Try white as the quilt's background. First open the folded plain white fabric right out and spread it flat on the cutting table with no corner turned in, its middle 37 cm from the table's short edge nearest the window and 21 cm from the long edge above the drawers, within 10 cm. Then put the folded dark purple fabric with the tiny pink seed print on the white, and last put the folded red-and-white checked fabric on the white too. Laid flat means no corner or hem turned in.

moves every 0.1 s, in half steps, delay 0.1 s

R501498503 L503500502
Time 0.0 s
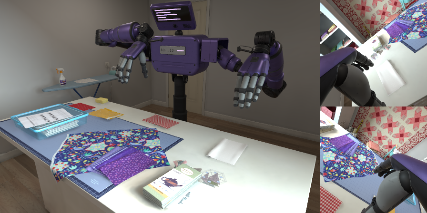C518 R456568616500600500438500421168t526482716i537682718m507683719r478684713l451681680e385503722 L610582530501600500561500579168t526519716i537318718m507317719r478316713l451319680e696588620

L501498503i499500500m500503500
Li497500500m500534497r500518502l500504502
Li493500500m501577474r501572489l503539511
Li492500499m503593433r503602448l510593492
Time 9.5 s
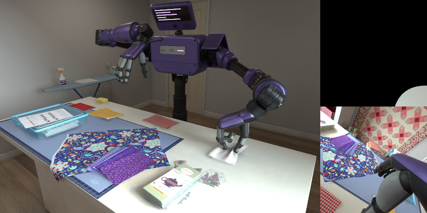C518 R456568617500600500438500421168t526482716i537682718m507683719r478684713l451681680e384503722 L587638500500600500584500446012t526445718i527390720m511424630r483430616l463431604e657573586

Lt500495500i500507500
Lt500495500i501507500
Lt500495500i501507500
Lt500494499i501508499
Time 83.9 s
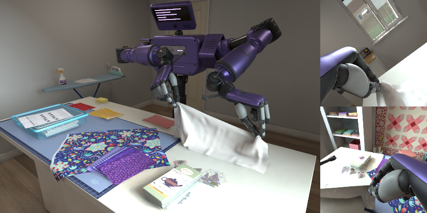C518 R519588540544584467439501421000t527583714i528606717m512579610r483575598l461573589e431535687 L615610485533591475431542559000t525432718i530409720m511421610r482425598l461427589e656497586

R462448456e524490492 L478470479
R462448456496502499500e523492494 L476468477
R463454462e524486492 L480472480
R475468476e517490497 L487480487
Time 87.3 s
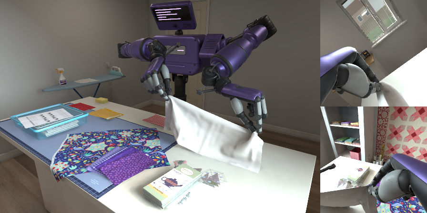C518 R508576525541583462444490418000t527582714i528606717m512579610r483575598l461573589e433526687 L606602477533591474431542559000t525433718i530409720m511421610r482425598l461427589e647493584

R479512481474480519500e478532505 L491490485
R486516488475482520500 L496492488
R497520501480486513500 L502494494
R511530517486492507500 L511500502
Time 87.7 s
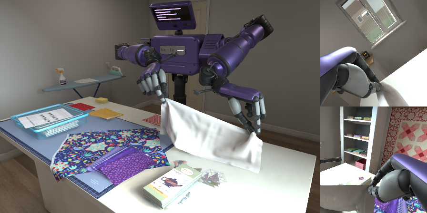C518 R503578519534582454461468414000t527582714i528606717m512579610r483575598l461573589e427529689 L603600473533591475431542559000t525432718i530409720m511421610r482425598l461427589e642492583

R522536531492496505500 L521504509
R533538541 L526506515
R538536544e496534502 L530508517
R540536545e499528502 L530512520
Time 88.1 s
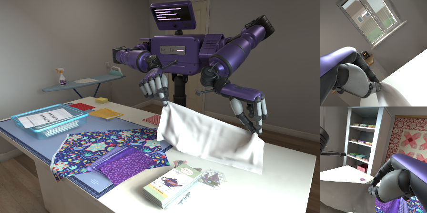C518 R506584524532580449465460415000t527582714i528606717m512579610r483575598l461573589e422536690 L606601474533591474431542559000t525432718i530409720m511421610r482425598l461427589e645493584

R540534545e503528499 L530514520
R540530545e503526499 L529510521
R539532547e503524499 L530512524
R539534547e502532501 L530514527
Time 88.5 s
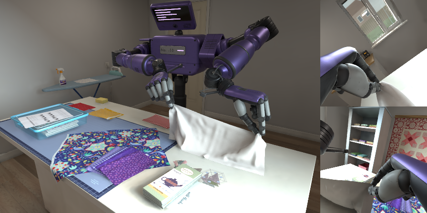C518 R514591533532580449465460415000t527582714i528606717m512579610r483575598l461573589e421541691 L611604478533591473431542559000t525432718i530409720m511421610r482425598l461427589e652494585

R540534545e501560506 L530516524
R540536545e503566507 L530518524
R538536544 L530518527
R539536542 L530518527
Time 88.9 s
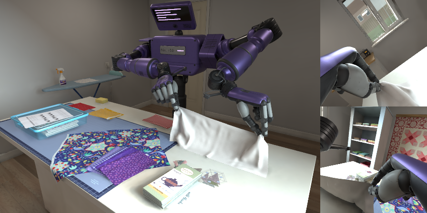C518 R522598543532580449465460415000t527582714i528606717m512579610r483575598l461573589e420551692 L617609483533591473431542559000t525432718i530409720m511421610r482425598l461427589e658497587

R539538542 L530520527502498501500
R538540541e508534503 L530522524503498502500
R536542540e508532503 L530524524505500503500
R537544538e512556508 L530526524506500506500
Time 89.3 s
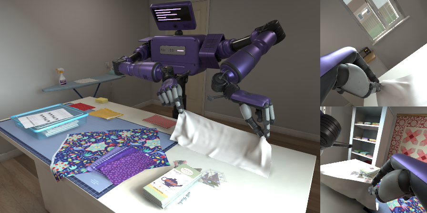C518 R529605551532580449465460415000t527582714i528606717m512579610r483575598l461573589e421558693 L622614488532591474431541559000t525432718i530409720m511421610r482425598l461427589e665500589

R535546537e513576513 L531526522507498507500
R534544536 L531526522507498507500
R531544537 L528528523507498507500
R530544534 L526526522506500506500
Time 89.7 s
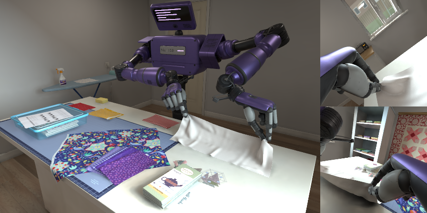C518 R536615559532580450465461415000t527582714i528606717m512579610r483575598l461573589e424570695 L628620493527594478429535561000t525432718i530409720m511421610r482425598l461427589e674505593

R528542530e512554515 L523524520
R522538524e513566520 L520522518502498501500
R519534522e511554519 L518522516
R516536523e507538514 L516520515
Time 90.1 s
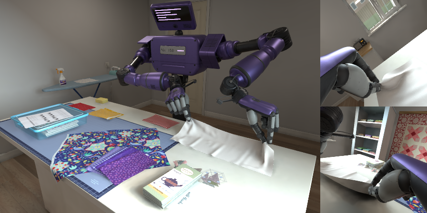C518 R541624565532580450465461415000t527582714i528606717m512579610r483575598l461573589e427581697 L631627497524595481427531562000t525432718i530409720m511421610r482425598l461427589e680509595

R521534523 L518520516
R521536523e511548519 L518522516
R519534522e517562525 L516522515
R517534521e512550522 L515520514
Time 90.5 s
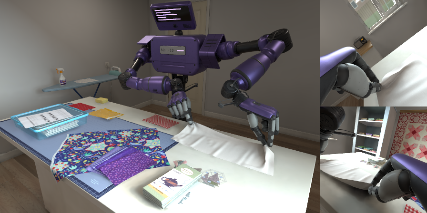C518 R545632569532580450465461415000t527582714i528606717m512579610r483575598l461573589e430590700 L634632500524595481427531561000t525432718i530409720m511421610r482425598l461427589e681511596

R510520514 L512510510
R506506506
hold
hold
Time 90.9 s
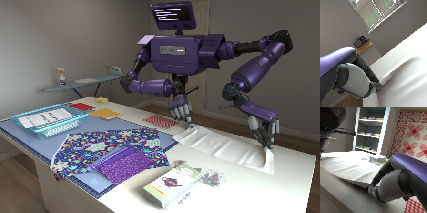C518 R547636572532580450465461415000t527582714i528606717m512579610r483575598l461573589e432597703 L636635502524595481427531561000t525432718i530409720m511421610r482425598l461427589e682513596

hold
hold
L508496503
L509494504
L508494503
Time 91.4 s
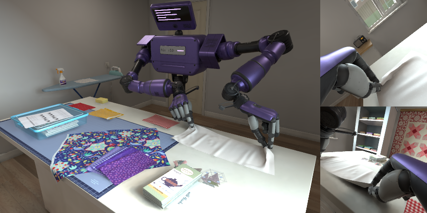C518 R547637572533580450465461415000t527582714i528606717m512579610r483575598l461573589e432596703 L636635502524595481427531561000t525432718i530409720m511421610r482425598l461427589e682513596

L506494502
hold
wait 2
Lt504467488i505532487
Lt503481493i502518493m500501505r500501503l501501503
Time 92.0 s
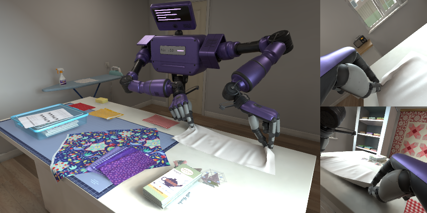C518 R547636572533580450465461415000t527582714i528606717m512579610r483575598l461573589e432596703 L636635502524595481427531561000t525432718i530409720m511421610r482425598l461427589e683513597

Lt502503497i498489500m500503513r500502507l501502505
Lt501518500i497477500m500501513r500504514l502504513
Lt501520500i497475500m500500507r500502508l501502507
Lt500516501m500500504
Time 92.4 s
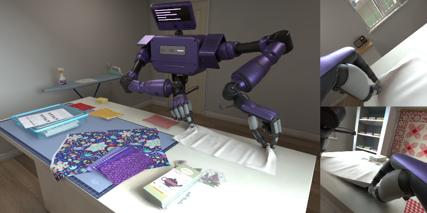C518 R547636572533580450465461415000t527582714i528606717m512579610r483575598l461573589e432596703 L636635502524595481427531561007t526443717i527395720m511423623r483429609l463431599e683513597

Lt500505500i499494500m500500504r500500504l500500503
L505494503t501500500r500500504l501502505
Lt500499500m500500504r500500504l501501504
Li500501500m499500503r500501503l501500502
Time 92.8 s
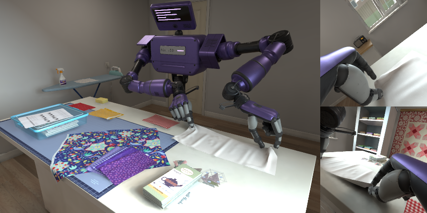C518 R547636572533580450465461415000t527582714i528606717m512579610r483575598l461573589e432596703 L636635502524595481427531561022t526452718i526384720m511423627r483429614l463432603e683513597

Li501501500
Lm499500501
L506494502m499500501
hold
L505492503m499500500
Li500501499
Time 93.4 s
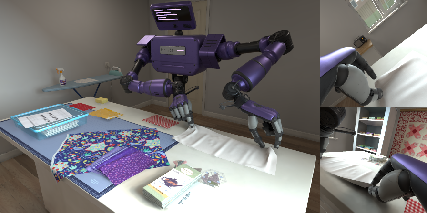C518 R547636572533580450465461415000t527582714i528606717m512579610r483575598l461573589e432596703 L637635502524595481427531561021t526451718i528384720m510424630r483430616l463432604e683513597

L503492502i501501499m499500500
Li501500500m499500500
L506490502m498500500
L510476499i501499500
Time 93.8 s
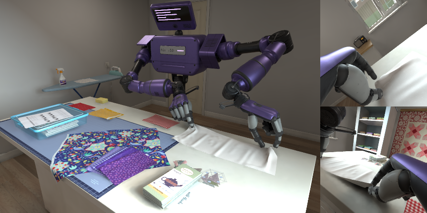C518 R547636572533580450465461415000t527582714i528606717m512579610r483575598l461573589e432596703 L636634502524595481427531561020t526451718i529386719m509424630r483430616l463432604e683513597

L514462497
L514456497i501499500m499500500
L517454497502500501500i500499500m499500500
L519448493506502506500m499500500e515510510
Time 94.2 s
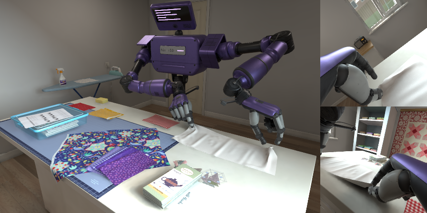C518 R547636572533580450465461415000t527582714i528606717m512579610r483575598l461573589e432596703 L637628501524595481427530562020t526451718i531386719m508424630r483430616l463432604e687514600

L522442493511504512500m499500500e535544520
L525436495517504518500i500499500m498500500e533550522
L524430492517506521500
L518446495512504518500i501499500
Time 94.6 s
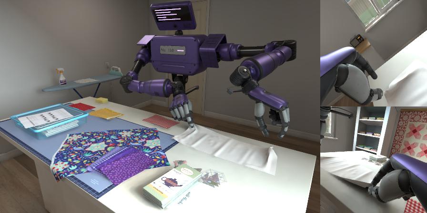C518 R547636572533580450466461415000t527582714i528606717m512579610r483575598l461573589e432596703 L640616499514598489427518566021t526451718i531386719m507423630r483430616l463432604e700528608

L512472500m498500500
L508494503i501499500
Lm498501500
Li500499500m498501500
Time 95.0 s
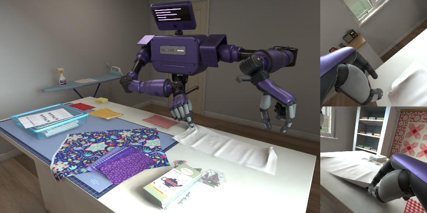C518 R547636572533580450465461415000t527582714i528606717m512579610r483575598l461573589e432596703 L641610498505600495427507568021t526451718i534386719m505423630r483430616l463432604e704536612

L504516505503498502500i500499500
L504548505511496512500
L504570501516496520500
L504576501516494523500m499500500
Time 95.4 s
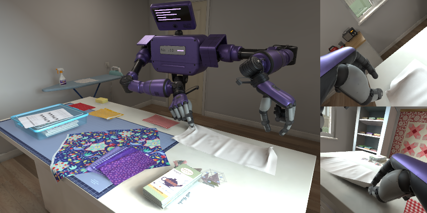C518 R547636572533580450465461415000t527582714i528606717m512579610r483575598l461573589e432596703 L640615499503600499426503567020t526451718i535386719m504424630r483430616l463432604e703534611

L503564502512494518500
L501550506505496510500
L500540507
L503538507496500502500
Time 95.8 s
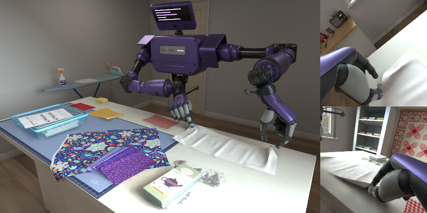C518 R547636572533580450465461415000t527582714i528606717m512579610r483575598l461573589e432596703 L639630499490599510424486564020t526451718i535386719m504424630r483430616l463432604e701531609

L503526507
hold
L506496506
hold
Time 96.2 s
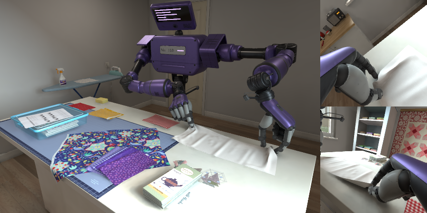C518 R547637572533580450465461415000t527582714i528606717m512579610r483575598l461573589e432596703 L638636499489599509424486564020t526451718i535386719m504424630r483430616l463432604e701531609

hold
hold
hold
L503494507
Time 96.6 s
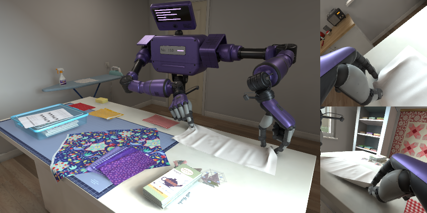C518 R547637572533580450465461415000t527582714i528606717m512579610r483575598l461573589e432596703 L638636499489599508424486564020t526451718i535386719m504424630r483430616l463432604e701532609

hold
hold
hold
Lt500499500i499495500
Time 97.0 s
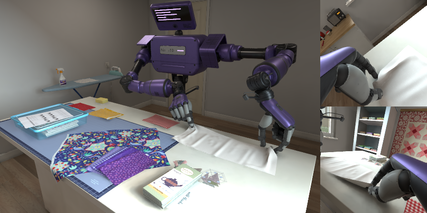C518 R547636572533580450465461415000t527582714i528606717m512579610r483575598l461573589e432596703 L638636499489599508424486564020t526451718i535386719m504424630r483430616l463432604e701531609

Lt500495500i499498500
L507498504i499498500
Lt500495500i499498500
L506496506t500496500
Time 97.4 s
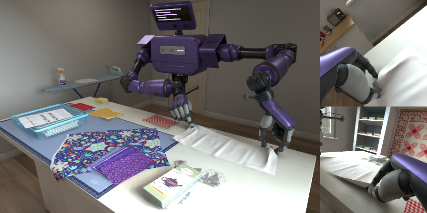C518 R547636572533580450465461415000t527582714i528606717m512579610r483575598l461573589e432596703 L638636499489599508424486564017t526447718i535383719m504424630r483430616l463432604e701531609

Lt500496500
Lt500496500i499493500
Lt500497500
Lt500497500i499494500
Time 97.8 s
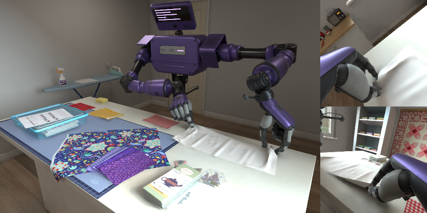C518 R547636572533580450465461415000t527582714i528606717m512579610r483575598l461573589e432596703 L638636499489599508424486564015t527442718i535377719m504424630r483430616l463432604e701531609

Lt500497500i499494500
Lt500497500i499494500
Lt499497500i499495500
Lt499497500i499495500
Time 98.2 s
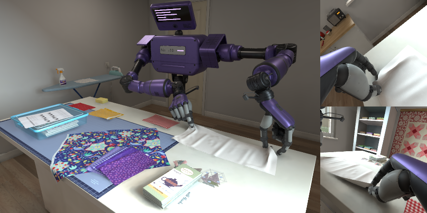C518 R547636572533580450465461415000t527582714i528606717m512579610r483575598l461573589e432596703 L638636499489599508424486564016t527438718i535368719m503424630r483430616l463432604e701531609

Li499496500
Lt500497500i499496500
Li499497500
Lt500498500i499497500
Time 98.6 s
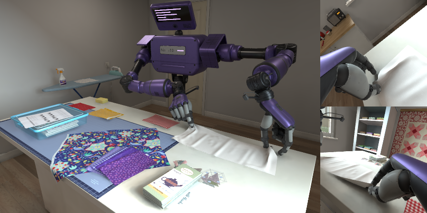C518 R547636572533580450465461415000t527582714i528606717m512579610r483575598l461573589e432596703 L638636499489599508424486564015t526435718i534363719m503424630r483430616l463432604e701531609

Lt500498500i499497500
Lt500498500i498497500m501500500
Lt500498500i497498500m502500500
Lt500498500i497498500m503500500
Li497499500m503499500
Lt500498500m503499500
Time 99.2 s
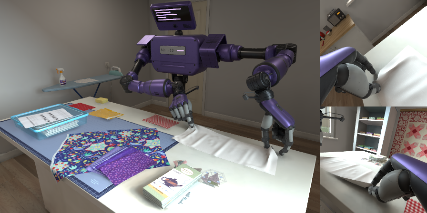C518 R547636572533580450465461415000t527582714i528606717m512579610r483575598l461573589e432596703 L638636499489599508424486564013t527432718i531360719m505424630r483430616l463432604e701531609

Li498499500
Lt499498500i498499500m502500500
Lt499498500
Lt500498500
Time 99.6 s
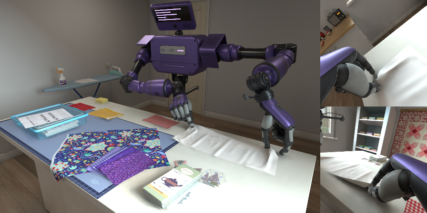C518 R547636572533580450465461415000t527582714i528606717m512579610r483575598l461573589e432596703 L638636499489599508424487564012t526429718i528359719m509424630r483430616l463432604e701532609

Lt500498500i499500500m501500500
Lt500498500
Lt500498500
Lt500498500i499500500m501500500
Lt500500499i499503500m501500499r500499499
Lt501490496i500513500m500500496r500499496l500499497
Lt502480492i502524498m500501494r500500495l501500495
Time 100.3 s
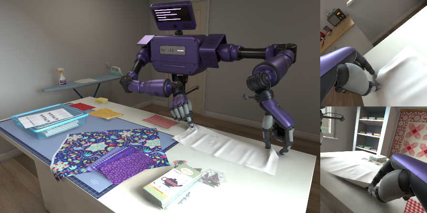C518 R547636572533580450465461415000t527582714i528606717m512579610r483575598l461573589e432596703 L638636499489599508424487564008t526426717i527360719m511424630r483430616l463432604e701532609

Lt503475490i503528496m500501494r500500495l501499496
L507496504t502479492i502522495m500500494r500500495l501499496
Lt501487496i501513497m500500494r500499495l501499496
Li501512497m500500495r500499495l501499496
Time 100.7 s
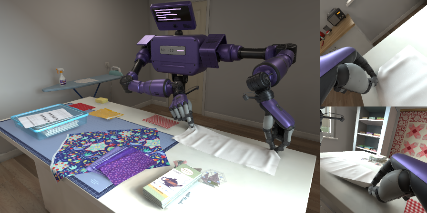C518 R547636572533580450465461415000t527582714i528606717m512579610r483575598l461573589e432596703 L638636499489599508424486564000t529405709i529385717m511424622r483430610l463430599e701531609

Li501514497m500500495r500499495l500499496
L506496506m500500495r500499495l500499496
Li502516496m500500495r499499495l500499496
Lm500500495r499499496l500499496
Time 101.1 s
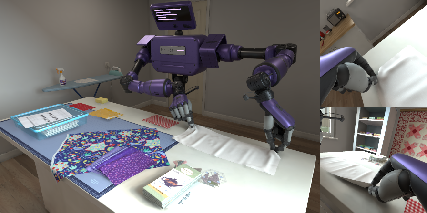C518 R547636572533580450465461415000t527582714i528606717m512579610r483575598l461573589e432596703 L638636499489599508424486564000t529404711i528385717m511423617r483429603l463429593e701532609

L504498505m500499495r499498497l500499497
Lm500499495l500499498
Lr500497498
L506496506
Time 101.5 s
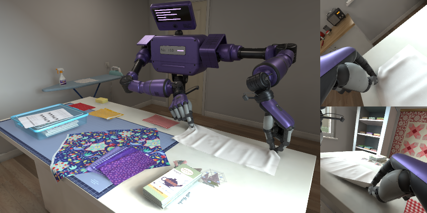C518 R547636572533580450465461415000t527582714i528606717m512579610r483575598l461573589e432596703 L638637499489599508424486564000t529404711i528385717m511421612r482427599l462427589e701531609

hold
hold
L506498506
hold
hold
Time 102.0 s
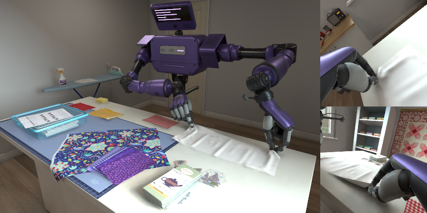C518 R547636572533580450465461415000t527582714i528606717m512579610r483575598l461573589e432596703 L637637500489599508424486564000t529404711i528385717m511421611r483425598l461427589e701531609

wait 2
Lt498519507i498497502m500503519r500504518l502505515
hold
Lt498517506i498499501
R501498503 L504498505i499502501l500500503
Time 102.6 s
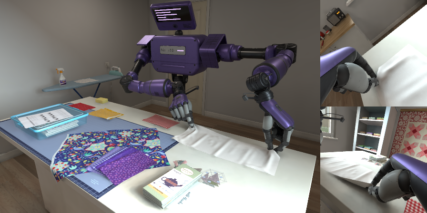C518 R547636572533580450465461415000t527582714i528606717m512579610r483575598l461573589e432596703 L637637500489599508424486564000t527417716i527384719m511425626r483429612l463432601e701531609

L504498505
Li500504500
Li500506500
Li500506500
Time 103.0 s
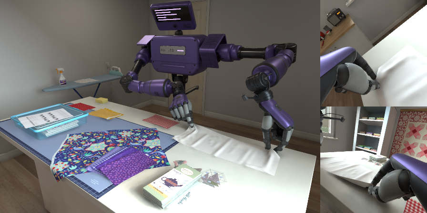C518 R547636572533580450465461415000t527582714i528606717m512579610r483575598l461573589e432596703 L637637500489599508424487564000t527423718i527385720m511424630r483429616l463432604e700531609

Li500506500
Li500506500
Li500506500
Li501506500
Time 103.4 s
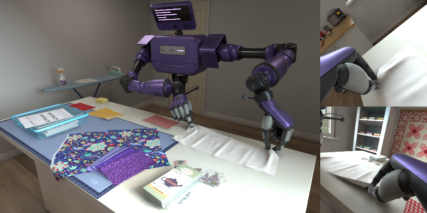C518 R547636572533580450465461415000t527582714i528606717m512579610r483575598l461573589e432596703 L637637500489599508424486564000t527423718i527393720m511424630r483429616l463432604e700531609

L505492508498500496500i501506500
L497482512490500486500i501506500
L490472515481500478500i500506500
L488468518479500474500i501507500
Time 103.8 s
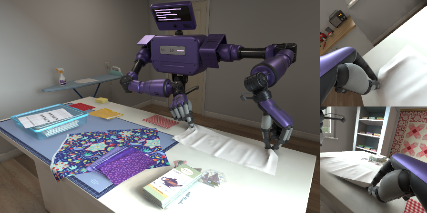C518 R547637572533581450465461415000t527582714i528606717m512579610r483575598l461573589e432596703 L637636500493600505424491564000t527424718i528400720m511424630r483429616l463432604e700530608

L491470518480500472500i501508499
L492474516483500472500i501509499
L491476513484500473500t500497499i501508498
L491476513483500475500t501484495i503516495m500500497r500500497l501499498
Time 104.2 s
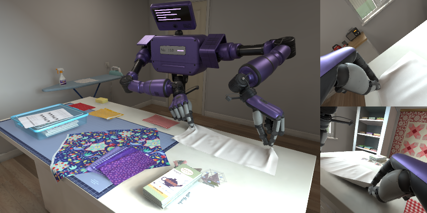C518 R547636572533580450465461415000t527582714i528606717m512579610r483575598l461573589e432596703 L635630502513598488425518563000t526427719i528404721m511424630r483429616l463432604e693520603

L493480510483500475500t503472490i505526490m500501494r500500495l501499495
L496486509483500475500t503465486i506533486r500500495
L495490508483498475500t499502499i499501499m500500495r499499496l500499497
L495490508481498474500m500499501r499500500l500500501
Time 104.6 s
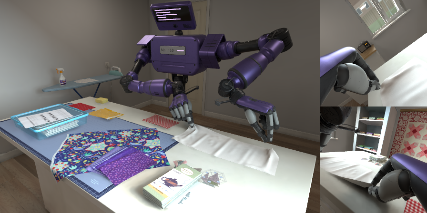C518 R547636572533580450465461415000t527582714i528606717m512579610r483575598l461573589e432596703 L634626503531591474430541559000t527426718i529407720m511424625r483429611l463431600e679509595

L496488507481500474500t500503499i501500500m500499504r500500503l500501503e375480442
L497488508483500475500t501491496i502509497m501500495r500499495l501499496e367480447
L497490505485500479500t501494498i501507498m500500494r500499495l501499496e376484455
L498492503493498488500t501487496i502513496r500499495l501499496e414494470
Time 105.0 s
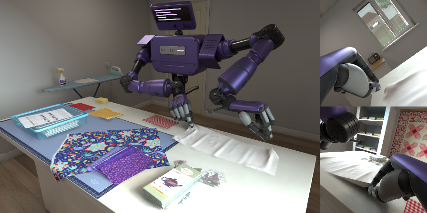C518 R547636572533580450465461415000t527582714i528606717m512579610r483575598l461573589e432596703 L633623503548578461440562551000t526429717i529407720m511424625r483429611l463431600e659504585

Lt501495498i501506498m500500495r500499495l501499496
Lt500498499i500502499m500500495
Li500502499m500499496r500498497l500499497
Lm500499501r500499500l500500501
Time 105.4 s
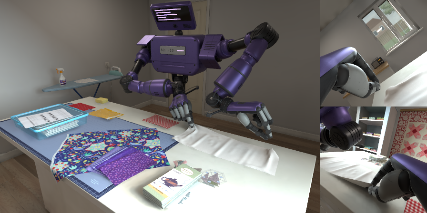C518 R547636572533580450466461415000t527582714i528606717m512579610r483575598l461573589e432596703 L633623503553574458443567548000t526429717i529407720m511424616r483428603l463429593e651502583

Li501502500m500500503r500500502
L502496501l500501502
L500496500m500500502r500500502l500501502
Lr500500501
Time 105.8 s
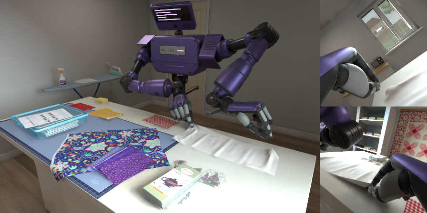C518 R547636572533580450465461415000t527582714i528606717m512579610r483575598l461573589e432596703 L633622503552575459443567548000t526429717i529406720m511423617r483428604l462429594e651502583

Lm500500501
hold
L502498504500502500500t500498499i500502499
R502494501 L497492512502512501500t500504500i499497500m500500502r500501502l501500502
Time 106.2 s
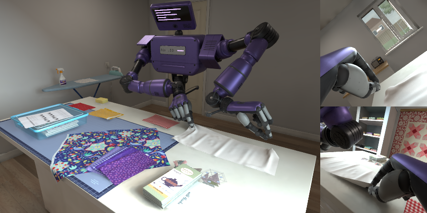C518 R547636572533580450465461415000t527582714i528606717m512579610r483575598l461573589e432596703 L633622503552575459443567548000t526429717i530407720m511423619r483428605l462430596e651502583

R502488501 L488486526505524503500t500517500i498483501m500501507r500502505l500500503
R502482501 L486482536507532504500t500527500i497473502m500500504r500503506l500499505
R503482502 L486480536506534506500t500524500i498476500m500500504r500502506l500500503
R502486501 L484484532506532506500t500513500i498485499m500500504l500500503e537472527
